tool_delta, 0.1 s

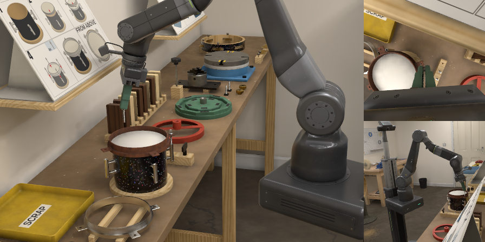R -184 568 1647, -26 97 -5, -16 1 99, 4. Base. Camera 1618, -1 36 93, 100 3 0

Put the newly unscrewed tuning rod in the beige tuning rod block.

R494542488496500514496 B500500500
